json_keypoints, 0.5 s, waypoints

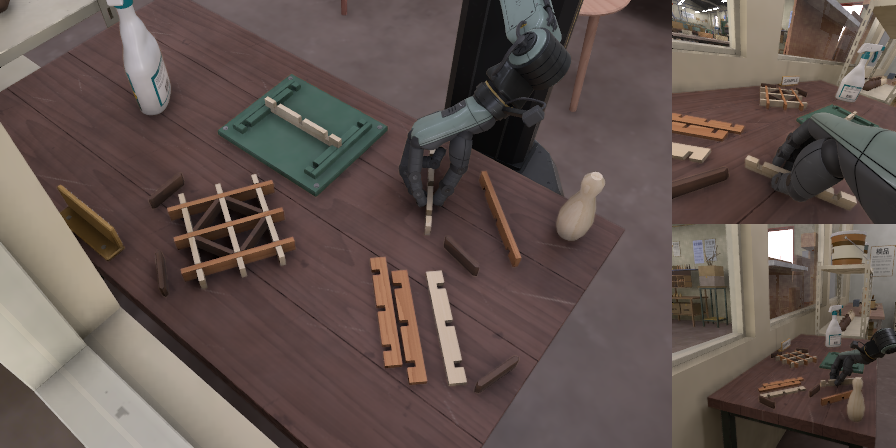R 556 91 24, 41 12 -90, 40 -91 6, 7, tips 19 41 149, 31 68 150, 8 67 151, -14 48 79. Base. Camera 1151 296 777, -50 -33 -80, -52 85 -2
{"arm": {"points": [506.4, 76.0, 132.5, 550.3, 103.2, 23.4, 561.2, 78.6, 25.0], "thumb": [19.4, 41.5, 149.3], "index": [31.3, 68.1, 150.2], "middle": [8.4, 67.1, 150.6], "ring": [-13.6, 48.4, 79.2]}, "base": [0.0, 0.0, 0.000]}

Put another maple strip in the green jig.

{"arm": {"points": [506.1, 71.9, 154.9, 551.2, 96.2, 46.0, 559.5, 78.1, 47.1], "thumb": [22.7, 72.3, 136.5], "index": [28.1, 53.5, 144.5], "middle": [7.0, 52.9, 142.9], "ring": [-13.6, 48.4, 75.2]}, "base": [-0.1, 0.0, 0.000]}
